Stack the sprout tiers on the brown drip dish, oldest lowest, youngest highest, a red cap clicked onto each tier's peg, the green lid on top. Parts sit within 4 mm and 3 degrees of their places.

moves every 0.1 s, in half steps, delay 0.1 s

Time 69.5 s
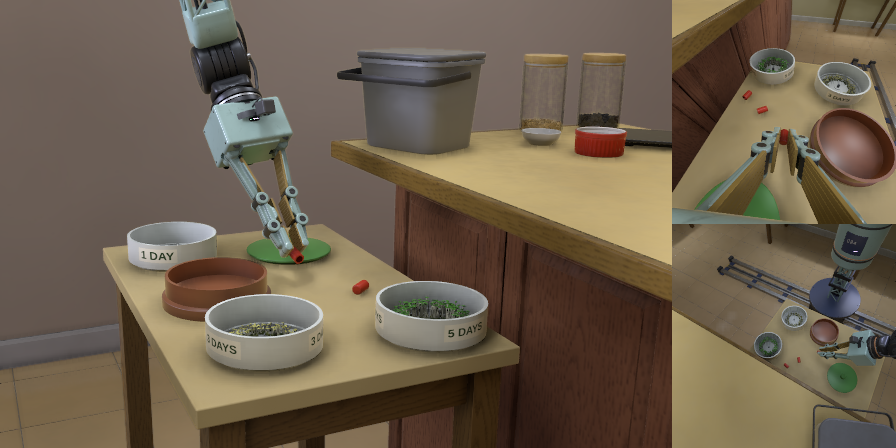C515 R480589561537578450414508450014e421416571

R459472517540510517500
R455474519540510517500
R453478519540510517500
R451482519540512517500
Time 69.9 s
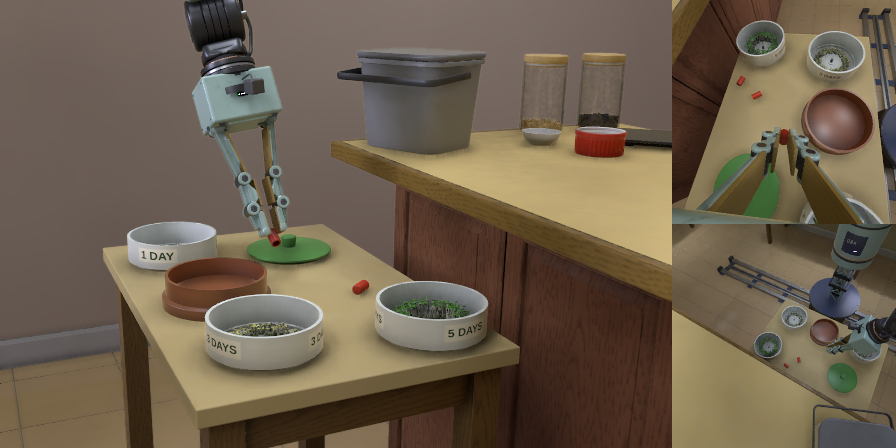C515 R472583565526592471410513458014e420397560

R449484518540512515500
R447486520540512515500
R445490520538512515500
R443494518538514515500
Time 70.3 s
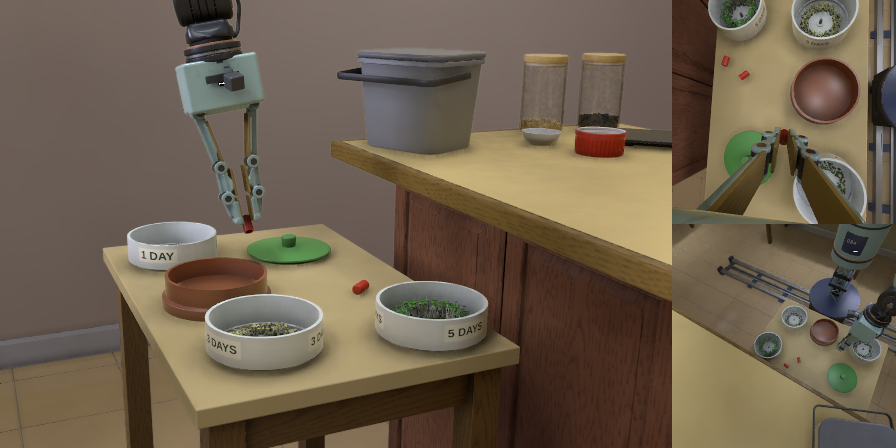C515 R461579569517598496406515470014e421384550

R439500518540514515500
R435504518540514513500
R429510516540516513500
R431510520540516511500
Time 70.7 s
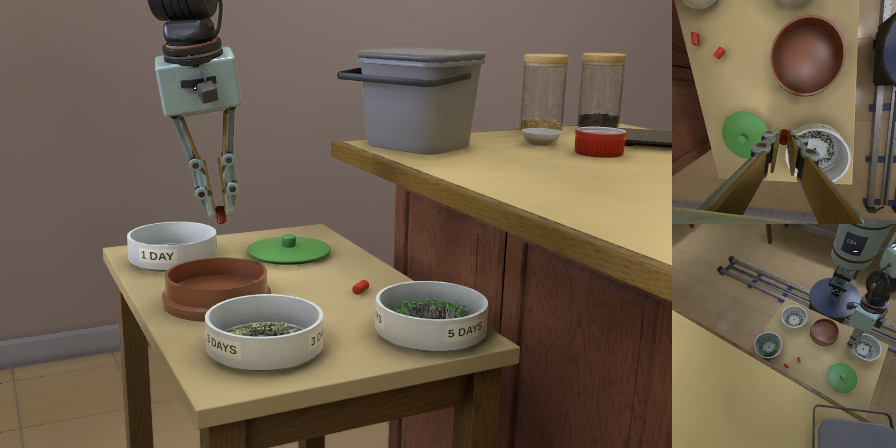C515 R450578575510597520402514484014e423380543

R431512524538516513500
R433518526538516513500
R435522526536516513500
R447528520532516511500
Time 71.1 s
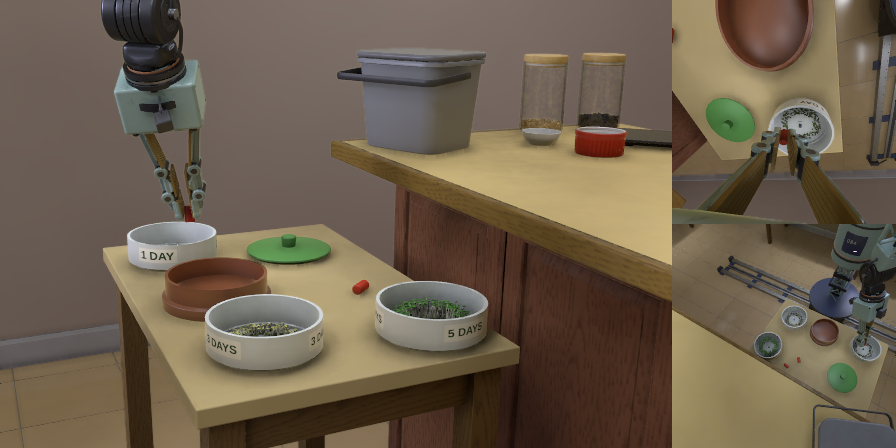C515 R435581579508590542400509500014e428385543

R459530517528514509500
R476524509520510507500
R488516504512506502500
R496510500
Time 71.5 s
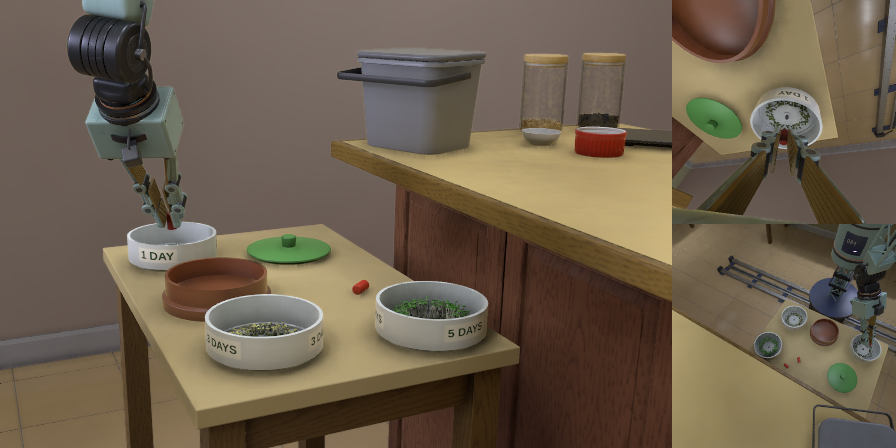C515 R428585583509583556401504510014e434398547

hold
hold
hold
hold
R500516500
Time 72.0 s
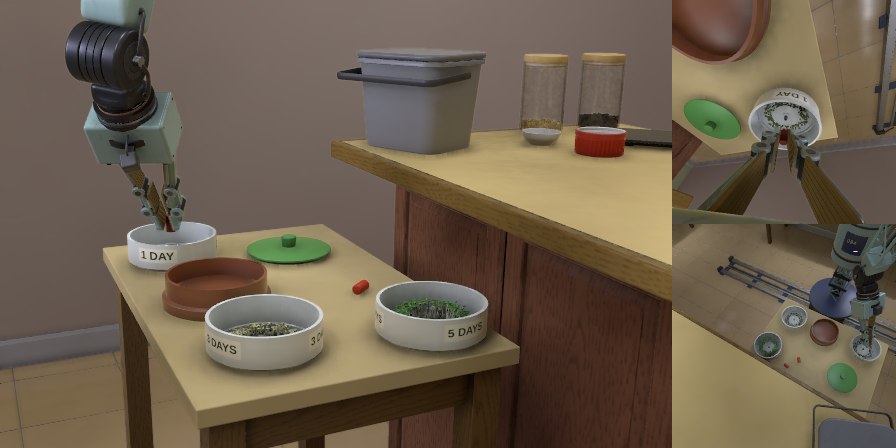C515 R428586583509582557401503511014e435401547

R502532500
R502546500502500500500
R502546498
R502540500500500500500
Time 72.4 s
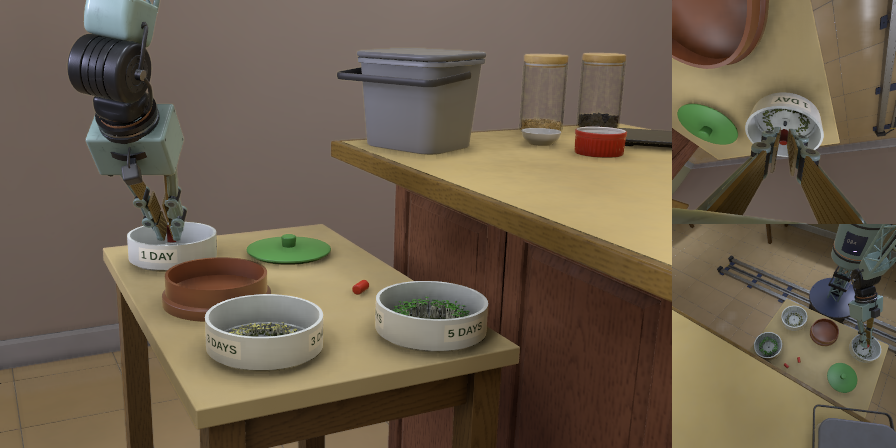C515 R428592583509582557401503511014e438407548

R502532502496500500500
R500524502494500502500
R500530502492500502500
R500532504492500502500
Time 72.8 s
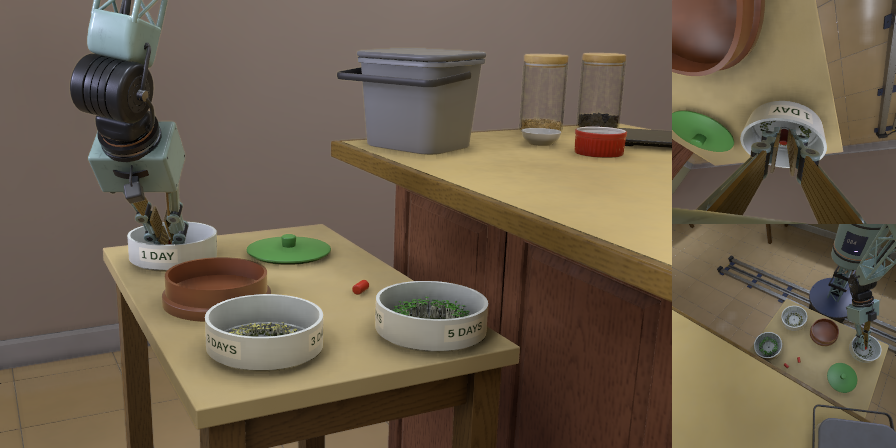C515 R428598583508582557401503510014e440413549

R500536506490502502500
hold
hold
R500524502494500500500
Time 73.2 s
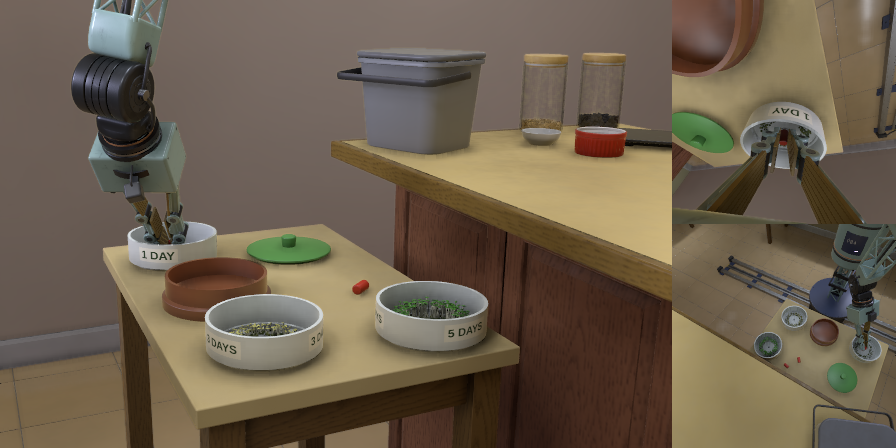C515 R428598583508582556401503511014e439413550

R500512500498500500500
R500502500498500500500
R500494500498500500500
R500492500
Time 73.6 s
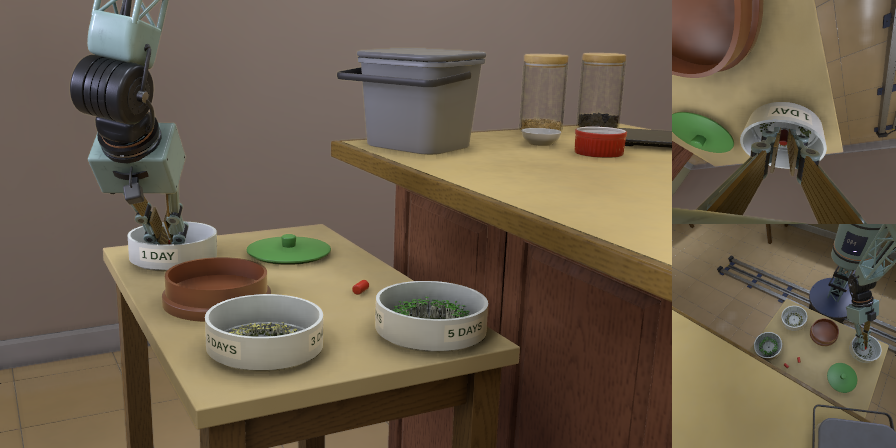C515 R428598583508582557401503511014e440413549

R500492500502500500500
hold
hold
hold
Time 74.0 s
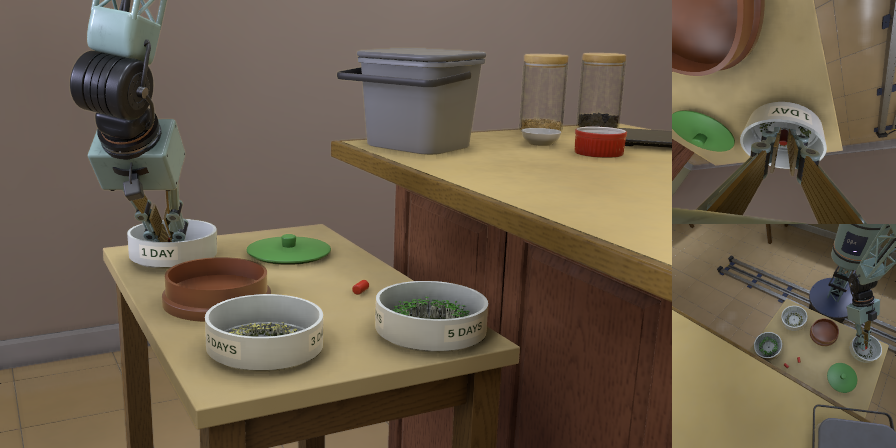C515 R428597583508582557401503511014e439412549

R500506498
R500512498500500500510
R500510500500500500507
hold
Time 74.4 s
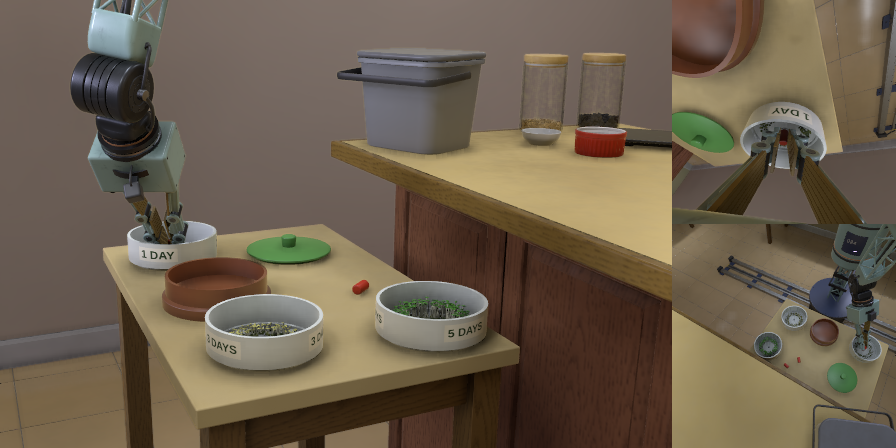C515 R428598582508582557401503511015e440413549

hold
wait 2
R500490500500500498500
R502478498
R510456494502502498500
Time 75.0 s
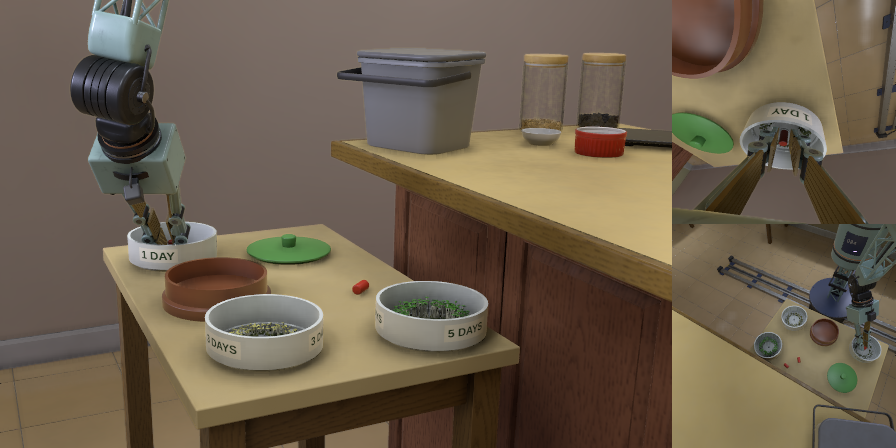C515 R428598582509582557401503511022e440413549

R522442487506506500506
R543434473508510500500
R561438460508512500500
R580450448508514500500
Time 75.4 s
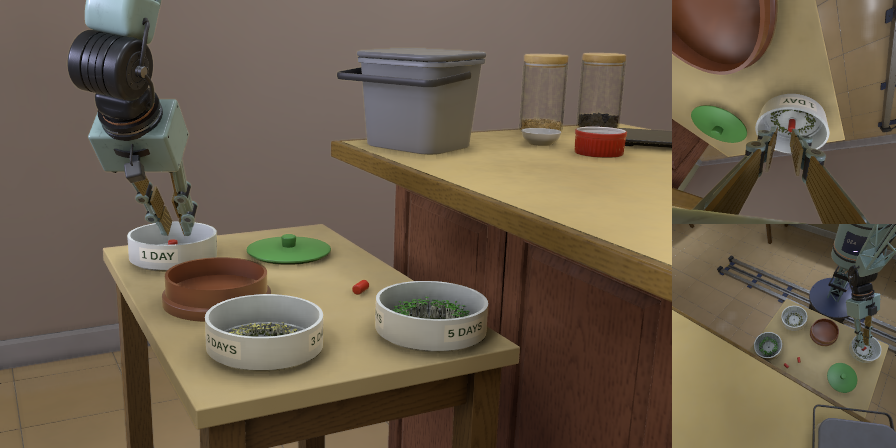C515 R433586579512580559401504515028e440403542

R590464443510516500500
R596480441510518500500
R596488441510518498500
R598492439508518496500
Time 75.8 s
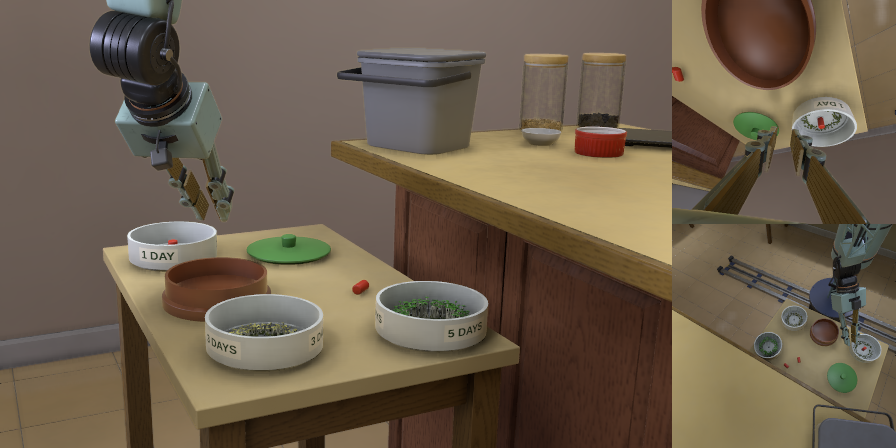C515 R451578568518576562404502526028e449396523

R600498439508518496500
R598504439508516496500
R598510441508516496500
R598516443508516496500
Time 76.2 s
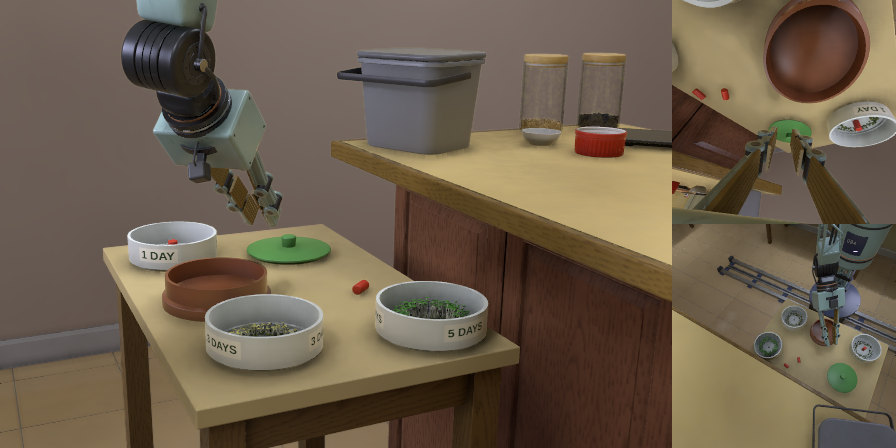C515 R472577555527572564407501538028e459399504

R598520445508514496500
R594530451508512494500
R585536459506510494500
R567540472504508496500
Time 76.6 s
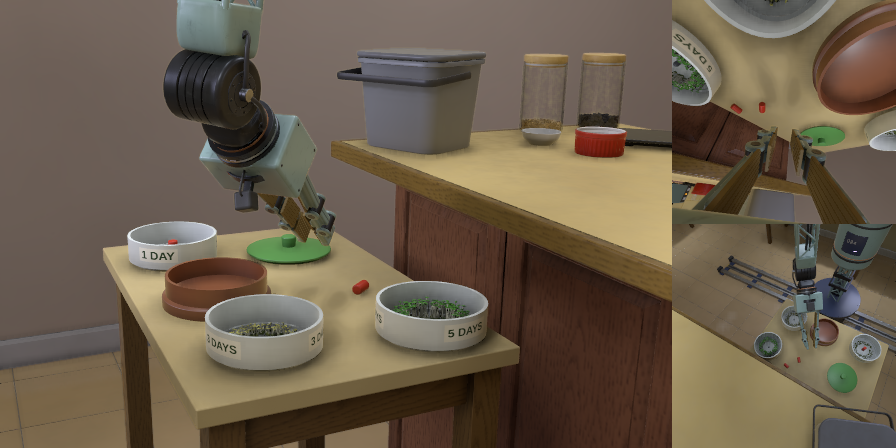C515 R493582543533567566411500545028e467407488

R547538483504506496500
R526528493
R512516500500504498500
R502506502
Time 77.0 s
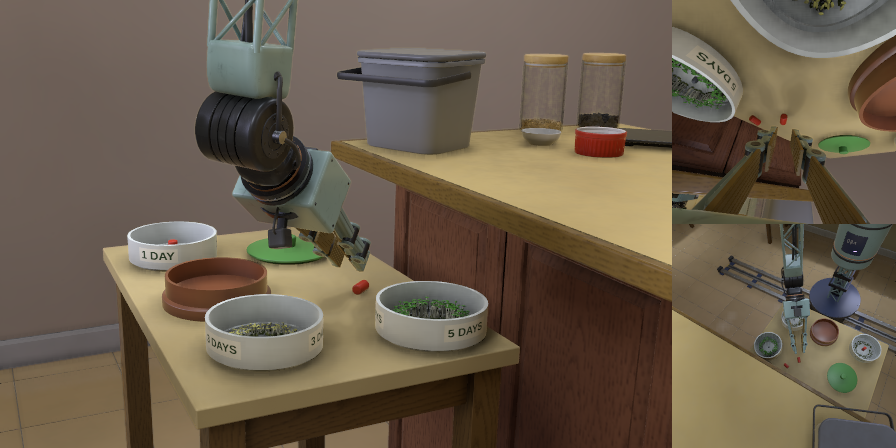C515 R504589539537564567412499548028e472417482

hold
hold
hold
hold
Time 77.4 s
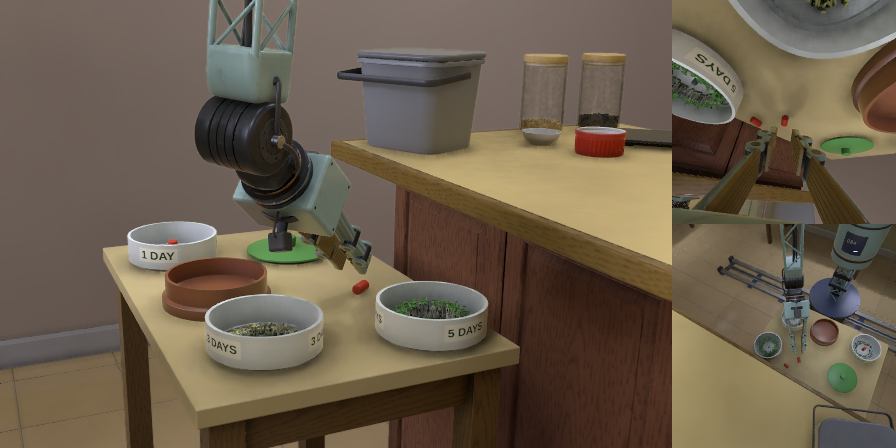C515 R504590539538564566413500549028e472418483

R504510504
R508522510
R510536516
R512538516
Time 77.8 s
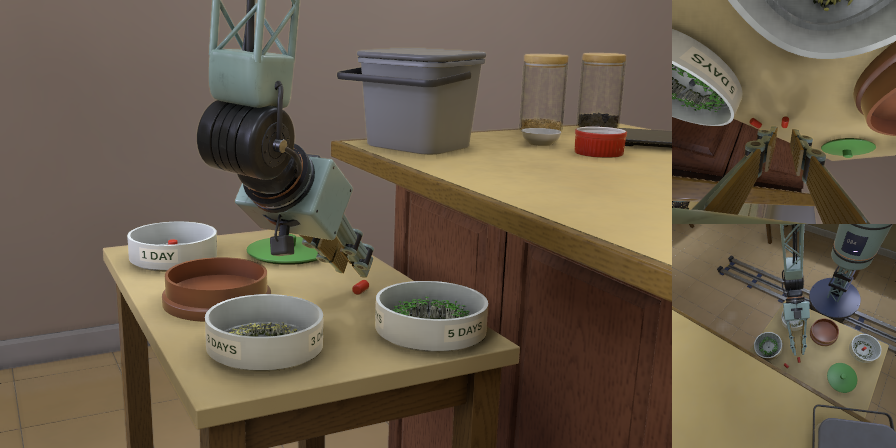C515 R505593540538565566413500549028e473420484

R510534514500500498500
R506524510
R504512506
R504508504500500500500
